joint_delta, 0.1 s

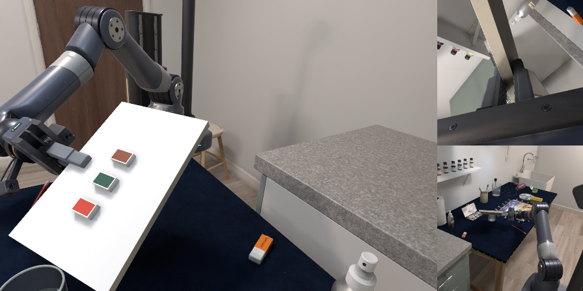R joints 55 61 59 93 86 3, 590 -363 932, 87 50 1, -27 48 -84, 12. Torso joints 368. Camera 998 -402 1137, -74 54 -40, 56 83 8

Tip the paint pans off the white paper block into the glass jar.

R500500490503502539488
